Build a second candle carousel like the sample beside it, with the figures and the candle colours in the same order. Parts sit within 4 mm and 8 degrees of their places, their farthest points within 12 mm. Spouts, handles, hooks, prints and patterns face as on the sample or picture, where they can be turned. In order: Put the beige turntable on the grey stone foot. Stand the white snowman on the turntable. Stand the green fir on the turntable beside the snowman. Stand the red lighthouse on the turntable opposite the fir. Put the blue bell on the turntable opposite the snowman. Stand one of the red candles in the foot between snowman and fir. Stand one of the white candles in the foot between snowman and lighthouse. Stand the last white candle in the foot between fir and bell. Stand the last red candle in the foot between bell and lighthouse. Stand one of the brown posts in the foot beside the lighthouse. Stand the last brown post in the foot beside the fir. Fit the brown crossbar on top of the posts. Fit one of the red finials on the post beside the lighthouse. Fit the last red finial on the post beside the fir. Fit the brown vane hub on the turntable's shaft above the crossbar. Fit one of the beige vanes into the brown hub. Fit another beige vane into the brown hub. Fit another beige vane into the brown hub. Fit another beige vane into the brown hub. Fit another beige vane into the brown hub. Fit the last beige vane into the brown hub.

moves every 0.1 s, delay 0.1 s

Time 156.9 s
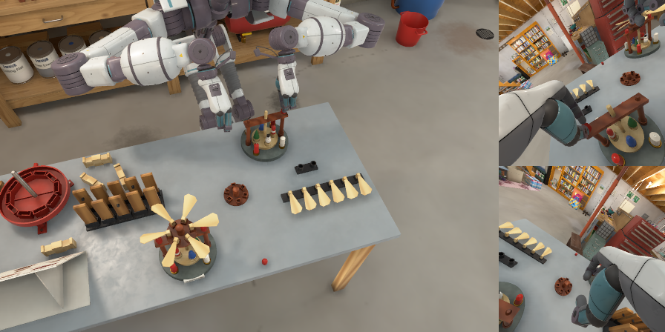C556 R478761467502600494529494404021t524529634i525587635m509554592e355730495 L533780503501600496472504596000t521457653i525431654m509445587e623758588

L499503499
L499506499
L499510500
L500513500
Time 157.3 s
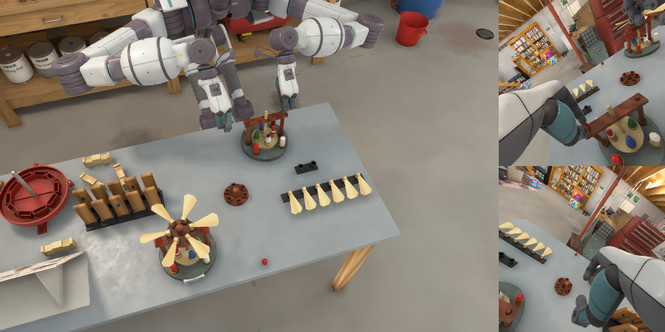C556 R478761467502600494529494404021t524529634i525587635m509554592e355730495 L533781503501600496472504596000t521456653i525431655m509446587e622758587

L501515500
L501515500
hold
L500512500
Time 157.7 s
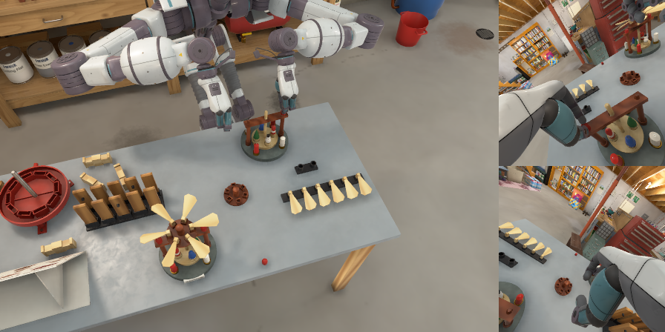C556 R477760467502600494529494404021t524529634i525587635m509554592e355730495 L533783503501600495472505596000t520457653i525431654m509446587e623760588

L500507499
L500504499e501497500
L500501500
L500500500
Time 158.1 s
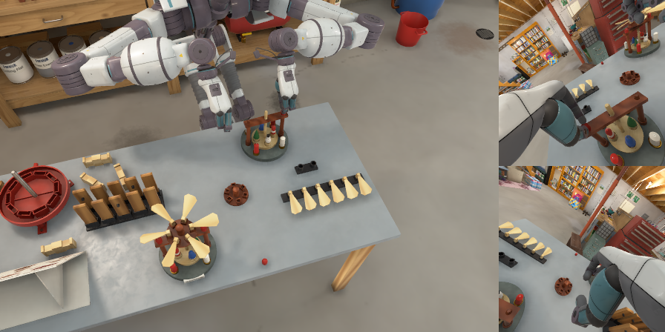C556 R478761467502600494529494404021t524529634i525587635m509554592e355730495 L533782503501600495472504596000t521457653i525431654m509446587e623759588

L500501500
Li500505499
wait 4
Rt501497504i499505506
Rt501486514i497517516
